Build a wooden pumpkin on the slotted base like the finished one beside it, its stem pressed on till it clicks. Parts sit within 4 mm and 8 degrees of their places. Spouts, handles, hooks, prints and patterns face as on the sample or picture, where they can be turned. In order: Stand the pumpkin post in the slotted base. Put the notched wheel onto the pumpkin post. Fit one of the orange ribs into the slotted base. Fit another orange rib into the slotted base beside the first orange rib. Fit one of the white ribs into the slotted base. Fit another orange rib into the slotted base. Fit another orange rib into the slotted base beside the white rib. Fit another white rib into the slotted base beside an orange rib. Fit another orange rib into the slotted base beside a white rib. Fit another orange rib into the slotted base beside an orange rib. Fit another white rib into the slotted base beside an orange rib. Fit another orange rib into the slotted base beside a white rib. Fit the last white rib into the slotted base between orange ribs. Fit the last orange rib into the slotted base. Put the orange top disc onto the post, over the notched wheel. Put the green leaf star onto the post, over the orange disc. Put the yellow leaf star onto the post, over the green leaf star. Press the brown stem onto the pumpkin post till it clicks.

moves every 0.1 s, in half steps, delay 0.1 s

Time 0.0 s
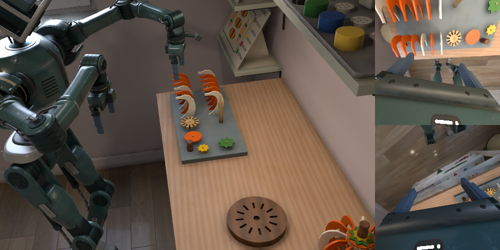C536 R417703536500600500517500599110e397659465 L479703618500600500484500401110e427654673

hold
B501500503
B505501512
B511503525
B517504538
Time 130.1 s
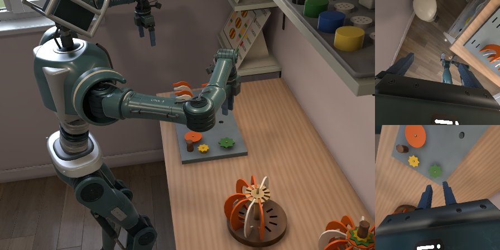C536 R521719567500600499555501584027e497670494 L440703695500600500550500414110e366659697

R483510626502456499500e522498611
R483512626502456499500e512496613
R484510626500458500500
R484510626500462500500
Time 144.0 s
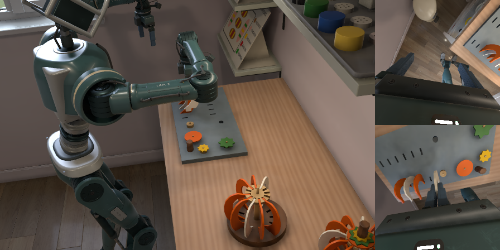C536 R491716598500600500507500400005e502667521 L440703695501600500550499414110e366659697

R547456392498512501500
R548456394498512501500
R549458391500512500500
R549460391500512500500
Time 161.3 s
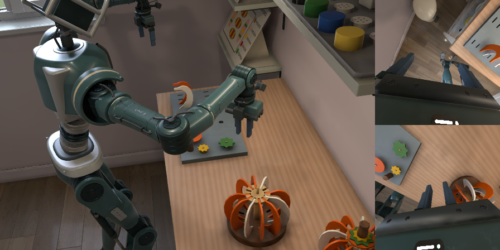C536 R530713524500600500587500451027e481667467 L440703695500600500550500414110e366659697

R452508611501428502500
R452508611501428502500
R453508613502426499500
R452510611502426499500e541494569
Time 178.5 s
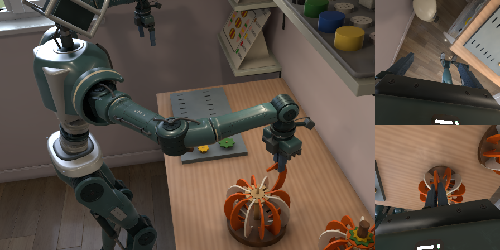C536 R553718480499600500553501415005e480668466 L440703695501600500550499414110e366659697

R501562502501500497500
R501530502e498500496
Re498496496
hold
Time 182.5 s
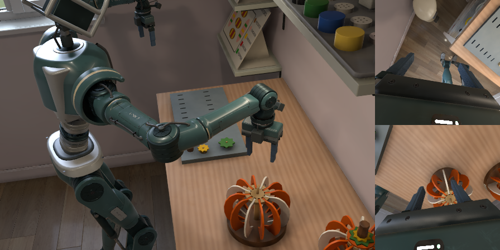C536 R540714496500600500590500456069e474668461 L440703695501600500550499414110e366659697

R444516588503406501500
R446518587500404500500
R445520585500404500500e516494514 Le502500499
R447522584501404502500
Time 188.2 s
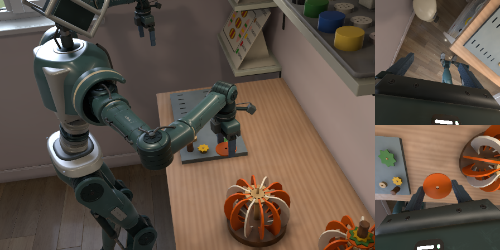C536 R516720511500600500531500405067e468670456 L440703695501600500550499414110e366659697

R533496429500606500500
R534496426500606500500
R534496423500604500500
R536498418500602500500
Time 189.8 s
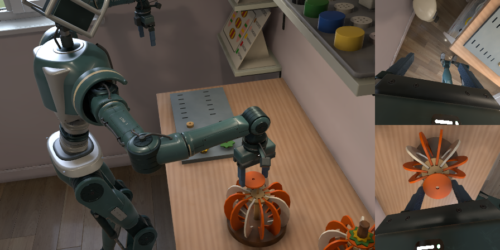C536 R534720473499600501409500459067e463669453 L440703695501600500550499414110e366659697

R510508477497500499500
R504508491
R501512497
R500516500
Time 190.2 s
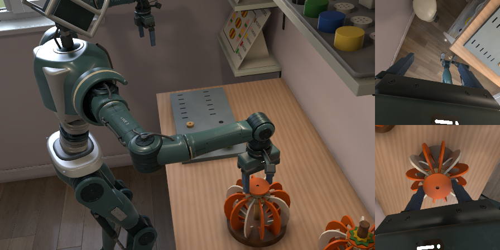C536 R536722470499600500409499459067e463669453 L440703695501600500550499414110e366659697

R500526500
R500530500
R500524500
R500514500
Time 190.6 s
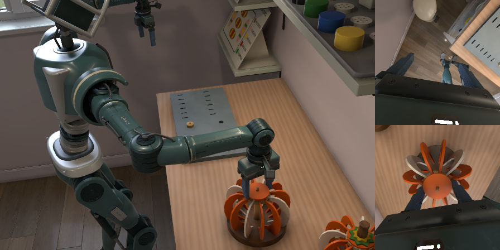C536 R536727470499600500409499459067e463669453 L440703695501600500550499414110e366659697

hold
hold
hold
R500502500
hold
hold
hold
R500500500
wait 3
R500500500500500500510
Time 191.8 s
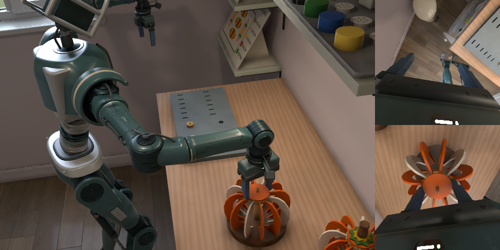C536 R536728470499600500409499459067e463669453 L440703695501600500550499414110e366659697

hold
hold
hold
R500500500
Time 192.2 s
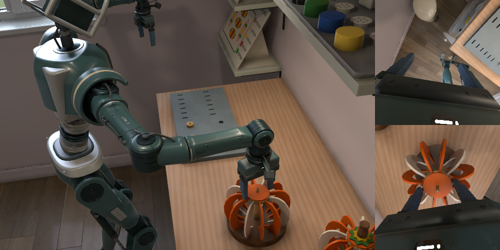C536 R535727470499600500409500459077e463669453 L440703695501600500550499414110e366659697

R501484502
R498470514500498500500
R491474557502492499500
R484488599500484500500
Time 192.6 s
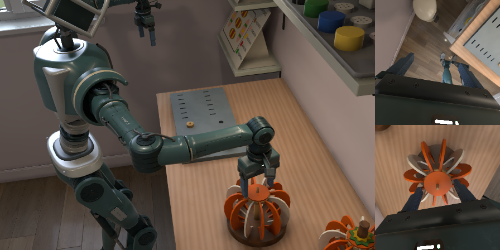C536 R535724471499600500409499458077e463669453 L440703695501600500550500414110e366659697

R482502620500480500500
R481510623501476502500
R479516624501474502500
R478518622500474500500
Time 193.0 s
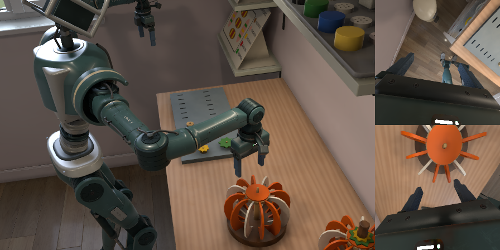C536 R532724494499600500416500446077e467670456 L440703695501600500550499414110e366659697

R480520621500472500500
R480522621502472499500
R480524621503472501500e556506552
R480526621501472502500e556510559
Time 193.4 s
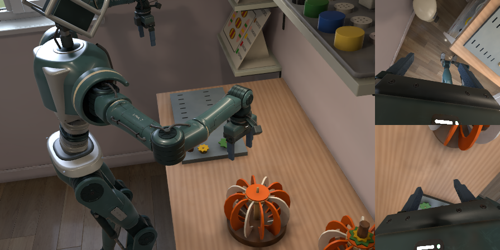C536 R526729522500600500430500429077e480673467 L440703695501600500550500414110e366659697

R482526620500474500500e556516568
R481532618500476500500e555518575
R482534616500478500500
R483536606500480500500
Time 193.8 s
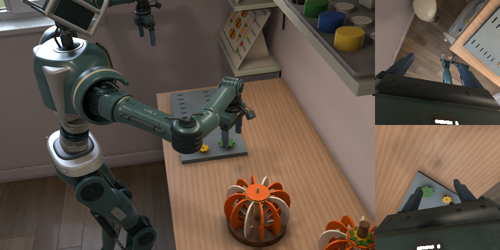C536 R522735548499600499445499417077e492676483 L440703695500600500550500414110e366660697

R485534580502486499500
R490530546502492499500
R497516520
hold
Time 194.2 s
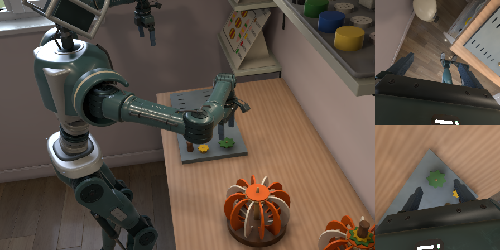C536 R519741562499600500452499412077e496679491 L440703695501600500550499414110e366659697

hold
hold
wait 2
R501500497
hold
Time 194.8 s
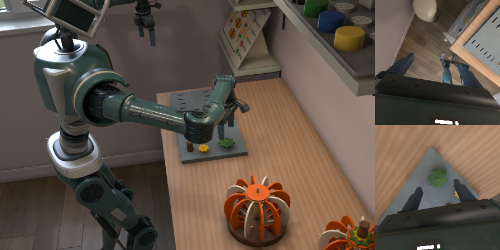C536 R519741562499600500452500412077e496679492 L440703695501600500550499414110e366659697

hold
R500504500
R499520498
R499538498
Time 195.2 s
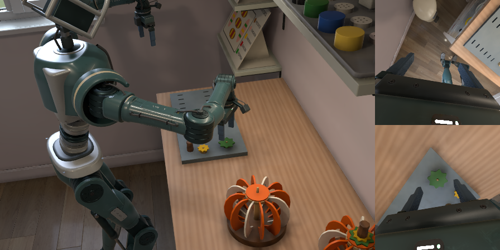C536 R519743562499600500452500412077e496680492 L440703695501600500550499414110e366659697

R501550497
R502552499
R500540500
R500522500500500500460
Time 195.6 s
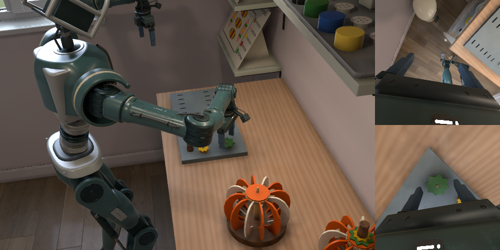C536 R519752562499600500452499412077e496683492 L440703695501600500550499414110e366659697

R501506502500500500460
R500502500500500500460
R500500500500500500460
R500500500500500500460
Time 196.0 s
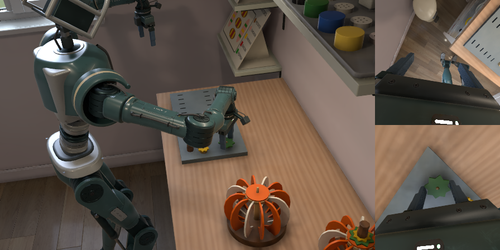C536 R520754562499600500452500412058e496684493 L440703695501600500550499414110e366659697

R500500500500500500490
R500496500500500500490
R500482500500500500490
R501462493
R505444466
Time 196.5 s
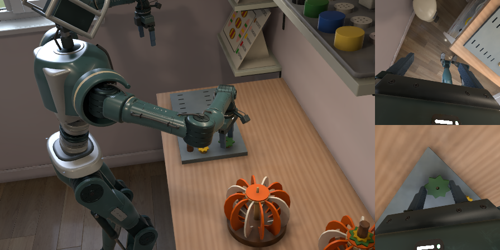C536 R520751562499600500453499412057e496684493 L440703695501600500550499414110e366659697

R510434434
R515436408
R518446396
R519456391500506500500
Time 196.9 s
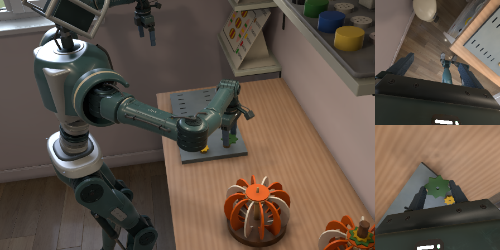C536 R522738547499600500453500412057e491678482 L440703695501600500550499414110e366659697

R519462389498514501500e448474430
R519464389498528501500
R519466389500540500500
R519470389500546500500
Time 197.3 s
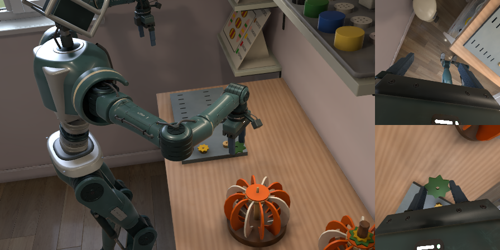C536 R527729521499600500437500422057e478672464 L440703695501600500550499414110e366659697

R519470389500548500500
R519472389498548501500
R518474387498544501500
R519476389500534500500
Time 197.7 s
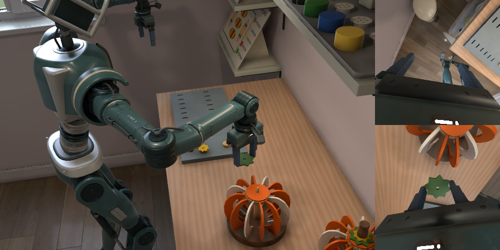C536 R531723497499600500415499448057e469670457 L440703695501600500550499414110e366659697

R517478394500524500500
R514484418497512499500
R508490446497504499500
R505496475
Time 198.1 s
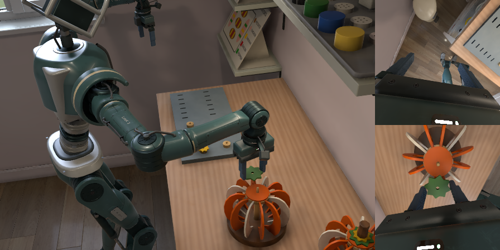C536 R534720481499600500409499458057e465669454 L440703695501600500550499414110e366659697

R503498492
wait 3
R498500501
R499500503
hold
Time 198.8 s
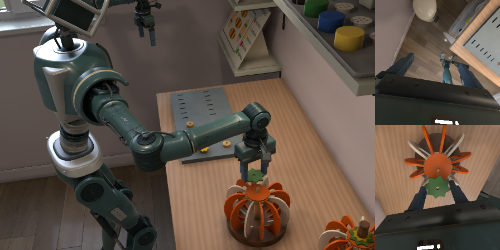C536 R534719479499600500409499458057e464669454 L440703695501600500550499414110e366659697

hold
hold
R503502480
R506504461
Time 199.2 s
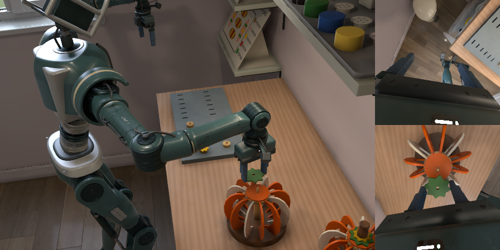C536 R534719478499600500409499458057e464669454 L440703695501600500550499414110e366659697

R508506455
R507508465
R504510478
R502510490
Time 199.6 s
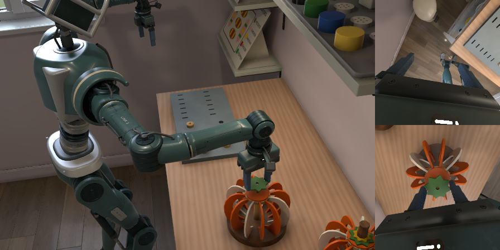C536 R536721470499600500409499458057e463669453 L440703695501600500550499414110e366659697

R501512497
R500516500
R500520500
R500524500
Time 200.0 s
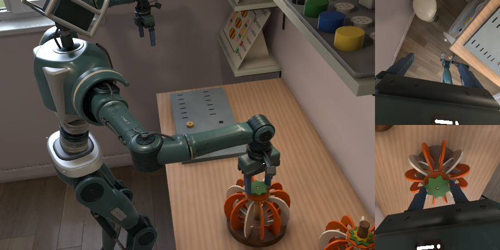C536 R536724470499600500409499458057e463669453 L440703695501600500550499414110e366659697

R500520500
R500512500
hold
hold
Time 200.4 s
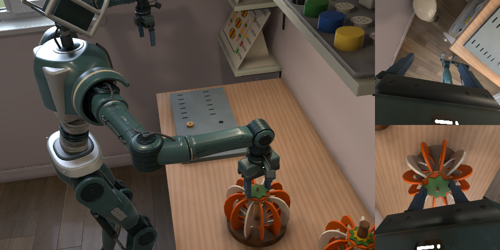C536 R536727470499600500409499458057e463669453 L440703695501600500550499414110e366659697

hold
R500502500
hold
hold
hold
R500500500
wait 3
R500500500500500500510
hold
hold
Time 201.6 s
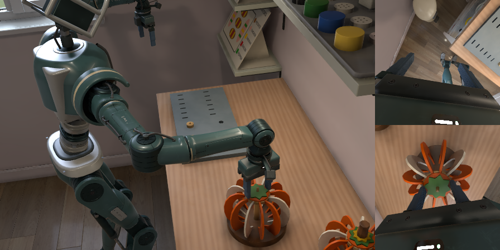C536 R536727470499600500409499458064e463669453 L440703695501600500550499414110e366659697

hold
R500496500
R498480501
R495466512500498500500
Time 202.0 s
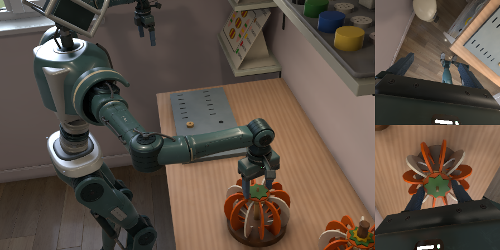C536 R535725470499600500409499458067e463669453 L440703695501600500550499414110e366659697

R479466550500492500500
R462476587500488500494
R453494608500484500500
R451512614501482502500
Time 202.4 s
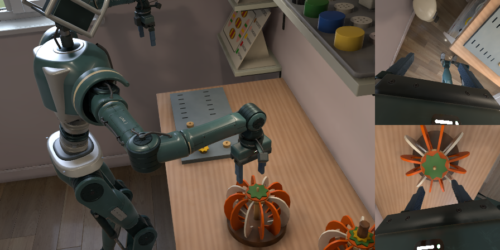C536 R530720482500600500412500452067e462668453 L440703695501600500550499414110e366659697

R451524614501480502500
R451528614503478501500
R449530615502476499500
R451532614500476500500
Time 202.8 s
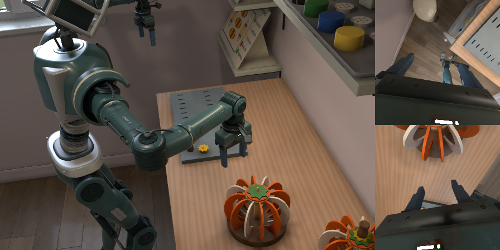C536 R519725506499600500420499440062e465669454 L440703695500600500550500414110e366659697

R451534614501478502500
R452536611501478502500
R450536612501478502500e560518550
R449536610500480500500e561524561
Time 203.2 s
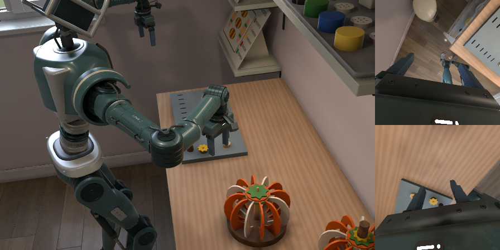C536 R509732529499600499432499427061e475673461 L440703695500600500550500414110e366659697

R453536608502482499500e559530570
R454538601503484501500e554532573
R467528578502488499500e541524562
R477518551500492500500e527514542
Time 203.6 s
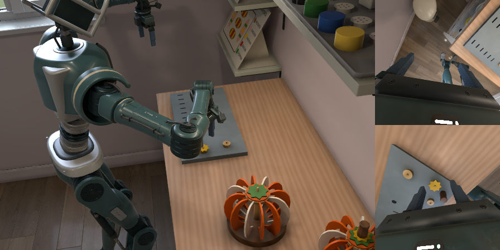C536 R499740551499600500441499419061e487679476 L440703695500600500550500414110e366659697

R490508523e512508523
hold
R500500500
hold
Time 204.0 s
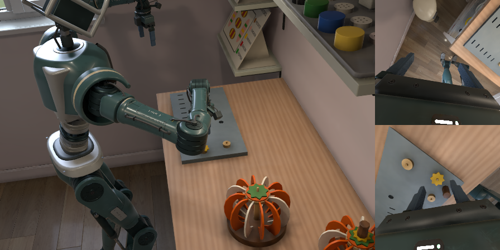C536 R497741556499600500443499418061e491681482 L440703695501600500550499414110e366659697

R500504500
R500522500
R500542500
R500552500
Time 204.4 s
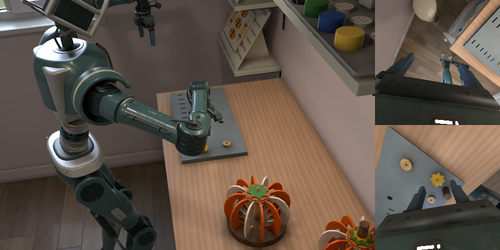C536 R497746556499600500443499418061e491683482 L440703695501600500550499414110e366659697

R500550500
R502536499
R500520500500500500460
R500506500500500500460
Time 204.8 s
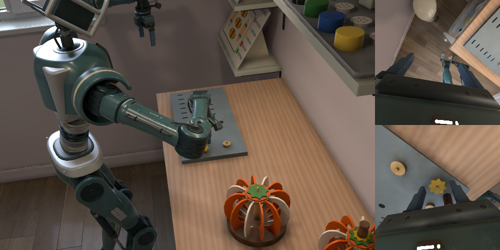C536 R497753556499600500443499418059e490686483 L440703695501600500550499414110e366659697

R500502500500500500460
R500500500500500500460
R500500500500500500460
hold
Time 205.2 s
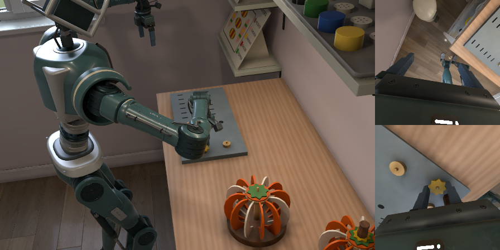C536 R497754556499600500443499418040e490686483 L440703695501600500550499414110e366659697

R500496500
R501480497
R505462488500502500500
R521450458500508500500
R534448423500514500500
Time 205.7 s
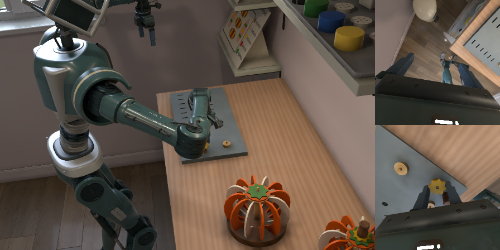C536 R497748554499600500442499418040e490684481 L440703695501600500550499414110e366659697

R542452404500518500500
R544456398500518500500
R546460397500520500500
R547462396500522500500
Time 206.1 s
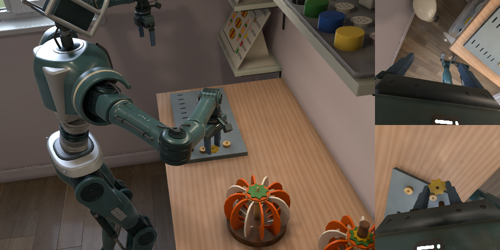C536 R508737531499600500431500428040e477675464 L440703695501600500550499414110e366659697

R546464394500524500500
R545464395498524501500
R545464395497522499500
R546466397499522498500
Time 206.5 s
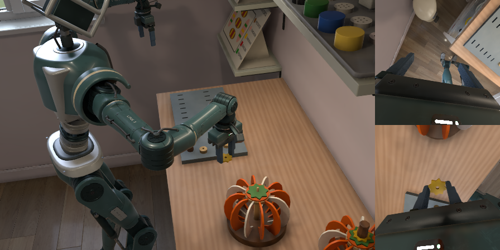C536 R516731512499600500421499439040e469671457 L440703695501600500550499414110e366659697

R546468394500522500500
R546468394500520500500
R546468397499518498500
R541472406499516498500
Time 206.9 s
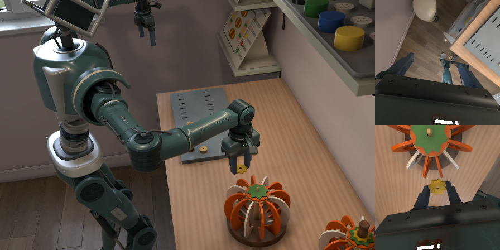C536 R528723487499600501412500453040e462667452 L440703695501600500550499414110e366659697

R530478428498512501500
R521486453498506501500
R511494478
hold
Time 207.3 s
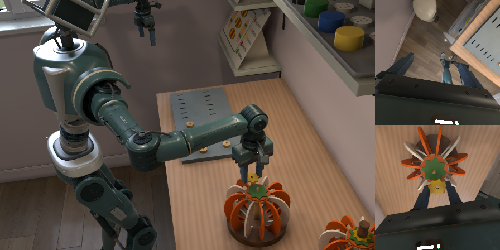C536 R532719476499600500409499458040e462667453 L440703695501600500550499414110e366659697

hold
R500502500
R506502486500502500500
R513502473
R514504470
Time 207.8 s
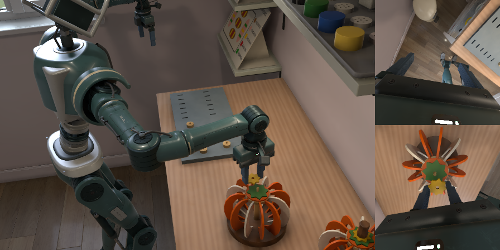C536 R533720475499600500409499458040e462668453 L440703695501600500550499414110e366659697

R511508474
R507508483
R503508492
R501512497
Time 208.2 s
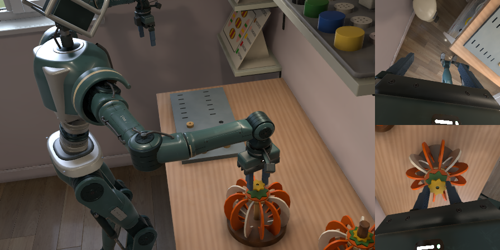C536 R535721470499600500409499459040e463668453 L440703695501600500550499414110e366659697

R500516500
R500518500
R500516500
R500512500
